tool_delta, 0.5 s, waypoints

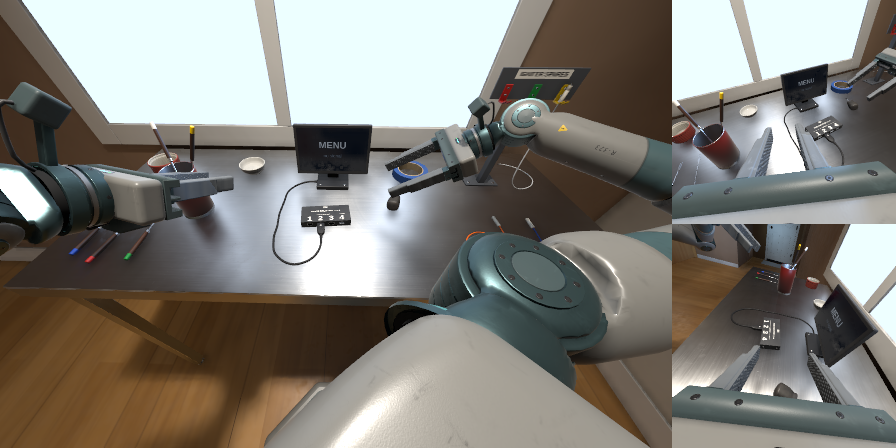R 138 317 461, -83 54 10, 6 -10 99, 88. L -215 233 328, 28 48 83, 95 -3 -30, 42. Camera 433, 0 72 69, 100 0 0

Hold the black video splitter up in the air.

R499467605517480499500 L476655597529480485500
